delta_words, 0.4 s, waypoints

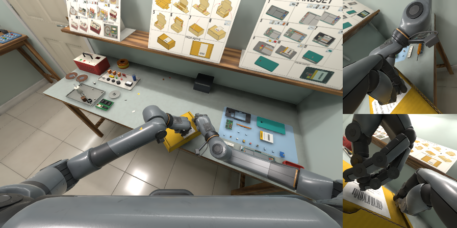R 129 593 379, -18 74 65, -23 -68 70, 0, tips 16 46 121, 24 53 126, 6 51 124, -13 40 64. L 63 583 296, 15 99 4, -96 16 -23, 0, tips 10 -50 116, 23 -38 119, 6 -55 126, -13 -52 121. Base. Head 0 54. Camera 1469, 0 81 58, 100 0 0

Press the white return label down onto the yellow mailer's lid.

R left 1 down 9 tipnear 1t501500500i499493498m500496498r500500500 L left 1 down 2 away 3 tipaway 0 open 1t501506503i501490505m500504499r500499500 B500500500
